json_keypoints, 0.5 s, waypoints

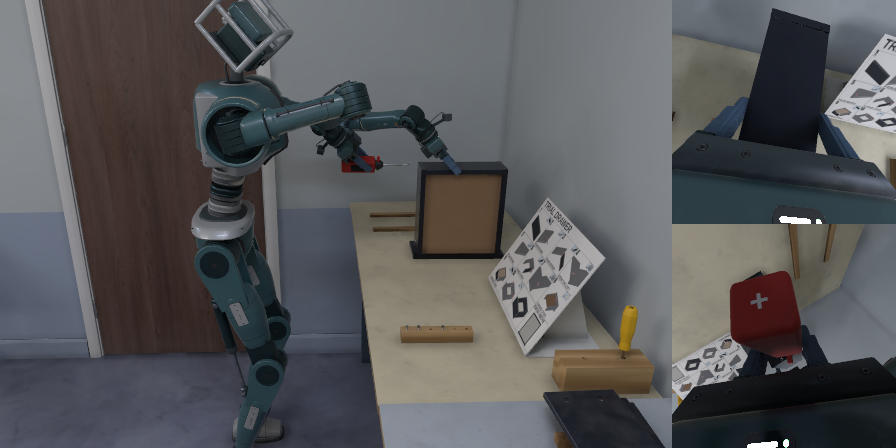R 411 125 309, 69 25 -68, 1 94 35, 42. L 685 99 304, 66 -1 -75, -2 -100 -1, 95. Base. Camera 283 -1734 829, 1 93 -36, 100 -2 -1
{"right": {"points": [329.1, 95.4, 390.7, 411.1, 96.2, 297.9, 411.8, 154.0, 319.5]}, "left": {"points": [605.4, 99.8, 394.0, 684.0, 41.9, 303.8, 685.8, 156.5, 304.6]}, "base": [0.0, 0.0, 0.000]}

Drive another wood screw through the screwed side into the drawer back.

{"right": {"points": [356.0, 54.7, 462.6, 417.1, 57.1, 356.1, 431.4, 102.0, 378.0]}, "left": {"points": [605.3, 101.7, 394.8, 683.1, 47.7, 304.3, 684.7, 152.7, 303.9]}, "base": [0.0, -0.1, 0.000]}
